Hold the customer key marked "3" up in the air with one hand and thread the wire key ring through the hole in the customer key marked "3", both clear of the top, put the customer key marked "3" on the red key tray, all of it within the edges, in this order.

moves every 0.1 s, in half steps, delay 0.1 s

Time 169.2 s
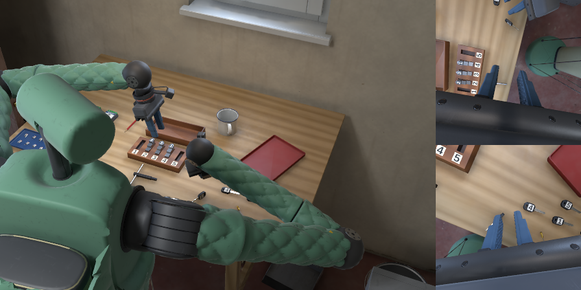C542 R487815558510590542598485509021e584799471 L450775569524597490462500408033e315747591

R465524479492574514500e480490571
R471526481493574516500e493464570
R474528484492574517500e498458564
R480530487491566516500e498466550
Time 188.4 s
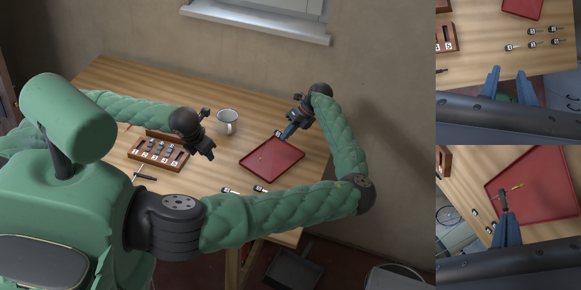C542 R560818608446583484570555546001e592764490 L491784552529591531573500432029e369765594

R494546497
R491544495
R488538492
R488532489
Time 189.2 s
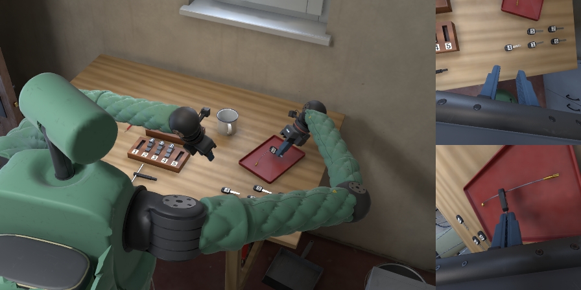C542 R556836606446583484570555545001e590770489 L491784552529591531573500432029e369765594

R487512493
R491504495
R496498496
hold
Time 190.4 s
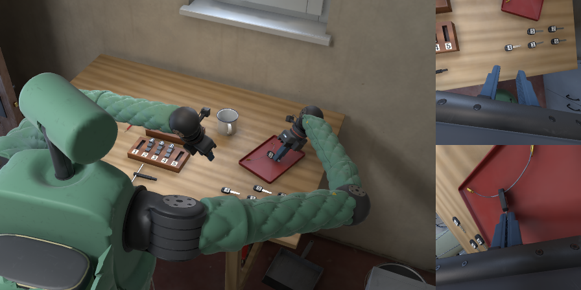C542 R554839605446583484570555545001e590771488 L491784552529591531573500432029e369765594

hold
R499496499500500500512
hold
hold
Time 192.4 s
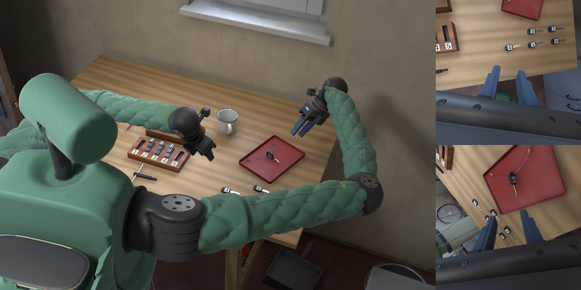C542 R571806604446582484570555545040e596757486 L491784552529591531573500432029e369765594

R497496497
hold
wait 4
R496496499
hold
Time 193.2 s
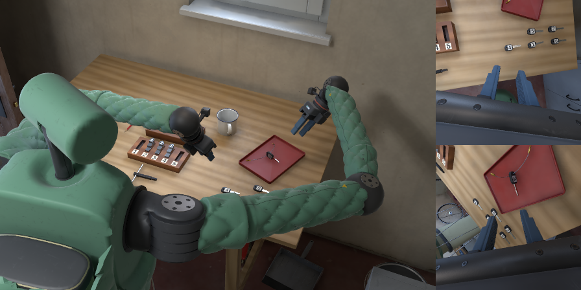C542 R571806604446582484570555545040e596757485 L491784552529591531573500432029e369765594

hold
hold
hold
hold
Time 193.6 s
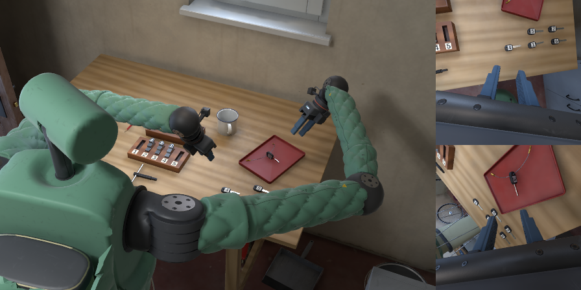C542 R571806604446582484570555545040e596757485 L491784552529591531573500432029e369765594

hold
hold
hold
hold
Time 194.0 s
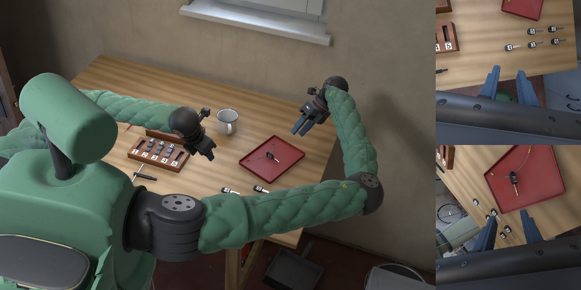C542 R571806604446582484570555545040e596757485 L491784552529591531573500432029e369765594

done
